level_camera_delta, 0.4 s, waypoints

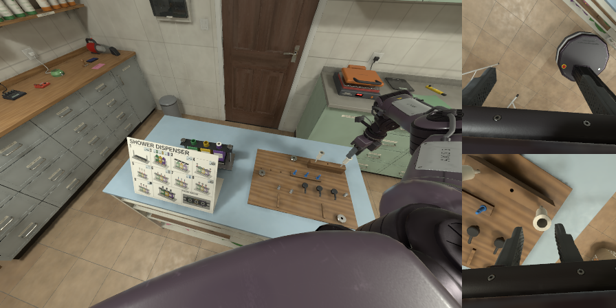R 586 581 452, 0 100 0, 93 0 36, 40. L -542 293 39, 0 100 0, 95 0 30, 110. Base. Head -17 52. Camera 751, 0 79 61, 100 0 0

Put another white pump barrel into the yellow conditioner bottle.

R503520504 L500500500 B500500500 E501500
